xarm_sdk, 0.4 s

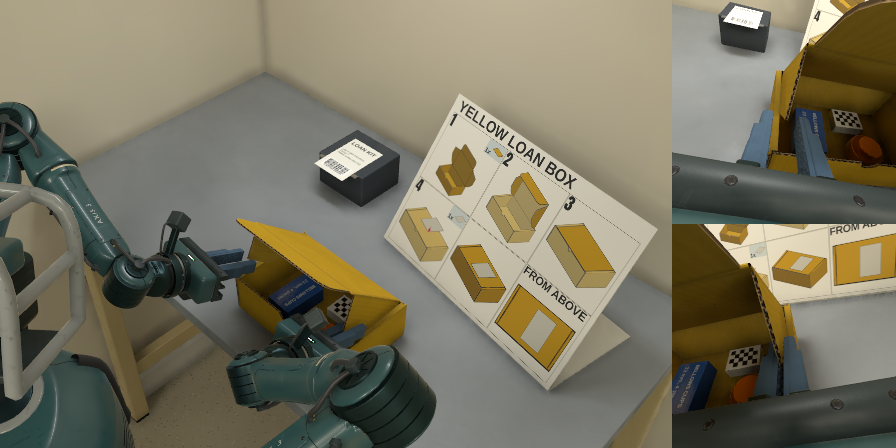R 496 -109 93, 95 0 -32, 0 -100 0, 3. L 462 111 109, 91 -8 -40, -9 -100 0, 24. Base. Camera -74 -626 1006, 53 52 -67, 70 -71 0
right.set_servo_cartesian([495.7, -109.2, 93.2, 179.9, -71.1, 0.0])
right.set_gripper_position(21)
left.set_servo_cartesian([461.7, 111.2, 109.4, -179.3, -66.5, -5.7])
left.set_gripper_position(184)
base.move(0.0, 0.0, 0.0)

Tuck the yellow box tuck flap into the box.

right.set_servo_cartesian([496.5, -109.8, 91.2, 179.8, -70.5, 0.0])
right.set_gripper_position(32)
left.set_servo_cartesian([448.5, 142.7, 119.8, -180.0, -63.7, -20.7])
base.move(0.2, 0.1, 0.0)
